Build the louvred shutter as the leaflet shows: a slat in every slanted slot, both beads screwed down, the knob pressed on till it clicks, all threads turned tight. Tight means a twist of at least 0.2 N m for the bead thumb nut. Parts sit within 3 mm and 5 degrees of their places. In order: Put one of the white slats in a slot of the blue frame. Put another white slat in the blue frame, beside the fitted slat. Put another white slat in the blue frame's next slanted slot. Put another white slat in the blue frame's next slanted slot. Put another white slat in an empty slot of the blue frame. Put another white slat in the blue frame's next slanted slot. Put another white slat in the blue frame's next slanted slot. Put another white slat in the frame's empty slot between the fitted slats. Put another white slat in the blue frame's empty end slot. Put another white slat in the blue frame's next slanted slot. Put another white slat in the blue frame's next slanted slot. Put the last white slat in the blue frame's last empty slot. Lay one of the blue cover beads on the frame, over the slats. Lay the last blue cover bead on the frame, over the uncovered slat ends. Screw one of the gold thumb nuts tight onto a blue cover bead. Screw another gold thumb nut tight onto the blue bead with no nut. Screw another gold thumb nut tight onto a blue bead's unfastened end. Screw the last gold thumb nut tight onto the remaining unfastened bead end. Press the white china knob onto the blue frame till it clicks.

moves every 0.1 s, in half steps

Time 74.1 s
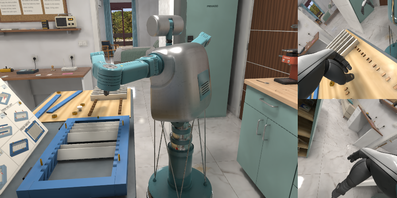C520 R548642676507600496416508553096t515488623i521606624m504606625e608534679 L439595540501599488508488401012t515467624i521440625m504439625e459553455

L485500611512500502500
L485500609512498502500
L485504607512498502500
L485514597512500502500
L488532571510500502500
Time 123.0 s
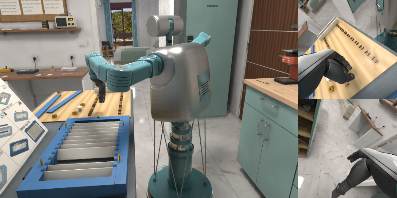C520 R548642676507600496416508553096t515488623i521606624m504606625e608534679 L437598518502595469508469405013t516467625i521439625m505439626e470553449

L493496609512500500500
L493496609512500502500
L493496609512500502500
L493496611512500500500
L493496611512500500500e427498573
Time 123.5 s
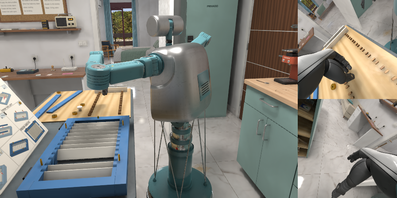C520 R548642676507600496416508553096t515488623i521606624m504606625e608534679 L435597548502598478508478403013t516467625i521439625m505439626e446554465

L493496609512500502500e434498579
L493494609512500502500e441498582
L493496609512500500500
L493496609512500502500
L494498607512500502500
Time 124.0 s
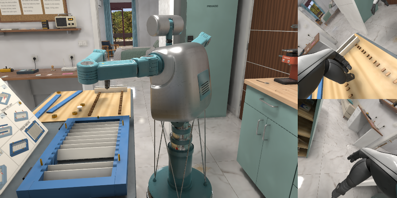C520 R548642676507600496416508553096t515488623i521606624m504606625e608534679 L433596577501599488508488401013t516467625i521439625m505439626e431554488

L493496609512500502500
L493496609512500502500
L492500606512500502500
L492508602510500502500e488504583
L494522582508500502500
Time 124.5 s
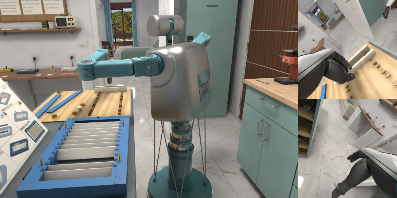C520 R548642676507600496416508553096t515488623i521606624m504606625e608534679 L432596606500600497508497400013t516467625i521439625m505439626e425556513

L494538554506500501500
L495538526
L497520507504500501500
hold
hold
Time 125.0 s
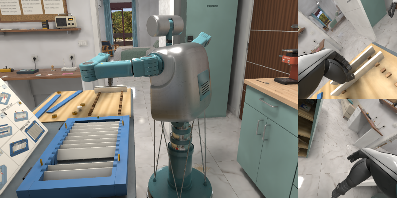C520 R548642676506600496416508553096t515488623i521606624m504606625e608534679 L431602614500600500508500400013t516467625i521439625m505439626e425560518

L500500500
hold
hold
L500514498
L498528498t499496499i500502500m500504499
L498532498t499494499i500504500m500506499
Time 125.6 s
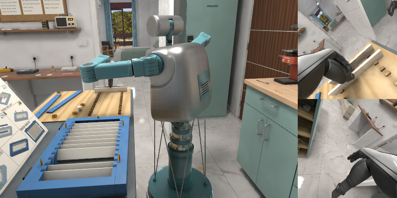C520 R548642676506600496416508553096t515488623i521606624m504606625e608534679 L431606614500600500508500400010t515466624i521440625m505441625e425561518

L500526498t500494500
L500514500t500496500i500504500m500505500
Lt500501500i500504500m500499500
Li500505500
Lt501494498i500501499m500502499
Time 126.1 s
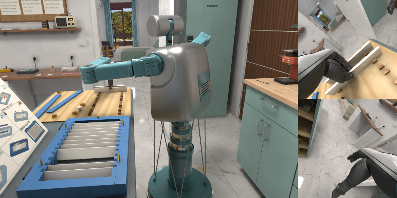C520 R548642676506600496416508553096t515488623i521606624m504606625e608534679 L431609614500600500508500400006t515465625i521445626m504443625e425563518

Lt501486496i500504498m500505499
L500496500t502481494i500507497m500506498
L500476500i499509496m500506497
L500450498i499510496m500507497
L501424484498500502500
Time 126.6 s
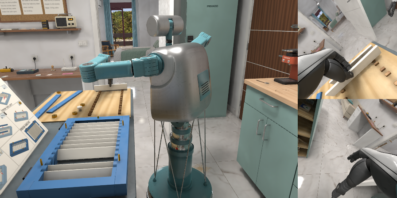C520 R548642676506600496416508553096t515488623i521606624m504606625e608534679 L431602613500600500508500400003t515461624i521443625m504444625e425561518

L503414462496500501500e499450475
L505434434492500498500e502458449
L505462409490500498500e508474428
L506484395488500498500
L507494391488500498500
